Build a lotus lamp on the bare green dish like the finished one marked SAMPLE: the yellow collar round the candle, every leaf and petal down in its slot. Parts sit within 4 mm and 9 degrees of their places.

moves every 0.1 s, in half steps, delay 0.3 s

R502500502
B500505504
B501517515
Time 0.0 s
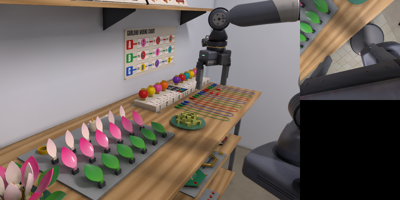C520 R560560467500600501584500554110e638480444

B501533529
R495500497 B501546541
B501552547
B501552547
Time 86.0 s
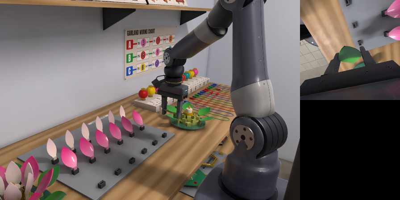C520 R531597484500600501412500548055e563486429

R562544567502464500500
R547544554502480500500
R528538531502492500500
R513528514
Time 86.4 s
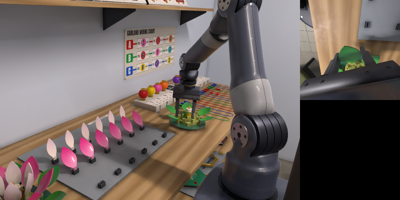C520 R546605502500600500401500512055e566491443

R505514503
R500504500
hold
hold
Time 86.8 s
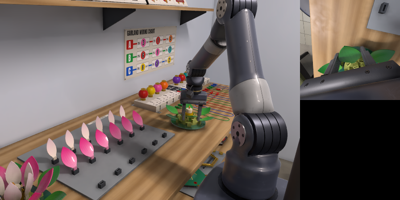C520 R552613508500600501400500506055e566495449

hold
hold
R500500498
hold
R500500498
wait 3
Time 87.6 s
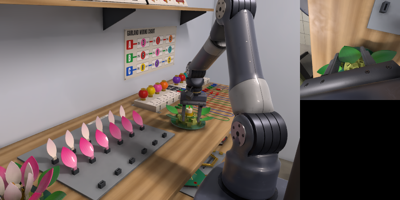C520 R551613508500600501400500506055e566495449

R500500498498498500500
R497504496496498501500
R497508496
R500510498
R502510500
R502510500
R500510498
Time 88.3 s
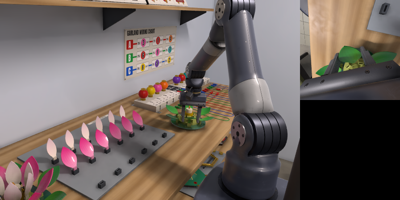C520 R551614507500600500400500505055e566496450

R500510498
R500510498
R500510500
R500506500
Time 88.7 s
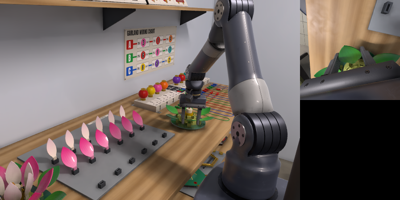C520 R551616507500600500400500505055e565497451

hold
hold
R500500498500498500512
hold
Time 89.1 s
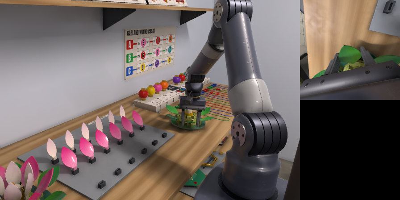C520 R551618507500600499400500505055e565497452

hold
hold
R502492500
R502478500
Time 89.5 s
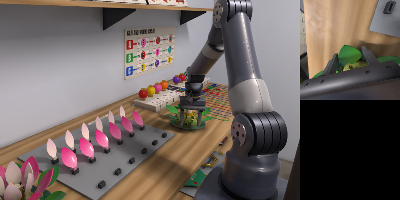C520 R551618507500600499400500504067e565497452

R494454501500504500500
R484428499500510500500
R469426498500526500500
R451442499502550500500
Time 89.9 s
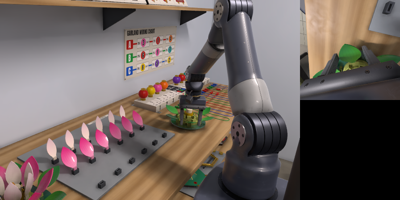C520 R551615507500600499400500505067e566495449

R437462502502566500497
R435472502500570500500
R435478500500572500500
R435482499500572498500
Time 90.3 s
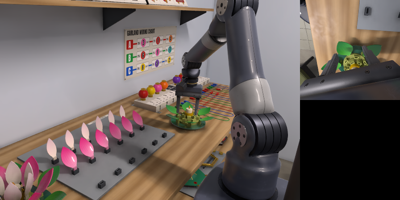C520 R543601507500600501405500531067e563492443

R435486499502570498500
R435488500502570498500
R435488500500572500500
R433490501500572500500
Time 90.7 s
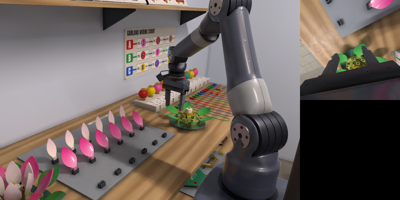C520 R528597507501600501435500576064e557493442

R433494499500570498500
R433498499500570498500
R435502499500570498500
R436504498500570498500
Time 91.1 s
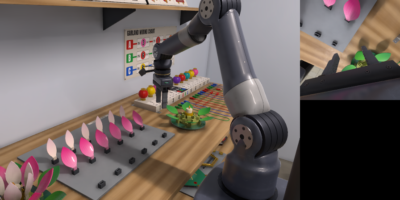C520 R514595507502600501482500598064e550496444

R439510500500562498500
R445520501500548500500
R459526500500532500500
R479526498500516500500
